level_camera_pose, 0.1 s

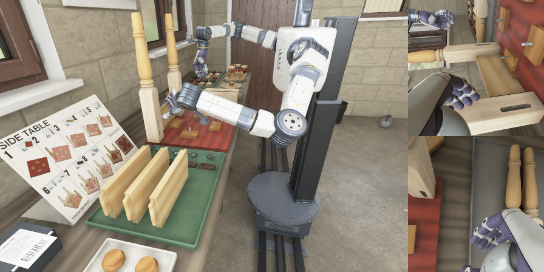R -13 288 1309, 34 84 -42, -61 54 58, 33, tips 15 23 124, 21 71 126, 4 71 125, -13 71 122, -28 73 109. L -159 331 828, -75 59 31, -30 13 -95, 60, tips 15 -10 124, 21 -85 126, 4 -84 126, -12 -85 121, -27 -83 111. Base. Camera 1284, -2 47 88, 100 3 0
R497572577534584458439554558033t500500500i500500500m500500500r500500500l500500500 L460583457425559531470513405060t500500500i500500500m500500500r500500500l500500500 B500500500

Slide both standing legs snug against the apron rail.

Li500499500r500499500l499496499 B501502499
